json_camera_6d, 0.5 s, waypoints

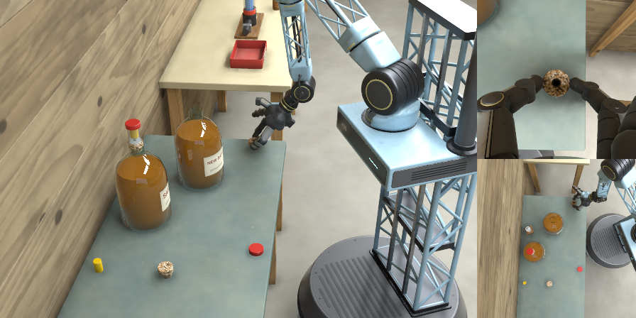R 65 -74 2240, -57 62 54, 13 -59 80, 39, tips 0 -33 176, 30 125 157, 0 30 179, -30 125 157. Camera 1254, -3 -82 -57
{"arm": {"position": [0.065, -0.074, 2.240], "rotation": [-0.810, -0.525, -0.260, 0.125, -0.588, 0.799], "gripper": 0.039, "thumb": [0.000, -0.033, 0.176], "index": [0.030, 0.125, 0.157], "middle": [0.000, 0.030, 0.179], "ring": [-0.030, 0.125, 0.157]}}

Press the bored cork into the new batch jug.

{"arm": {"position": [0.065, -0.075, 2.240], "rotation": [-0.811, -0.525, -0.259, 0.126, -0.588, 0.799], "gripper": 0.022, "thumb": [0.000, -0.023, 0.173], "index": [0.030, 0.113, 0.166], "middle": [0.000, 0.013, 0.174], "ring": [-0.030, 0.113, 0.166]}}
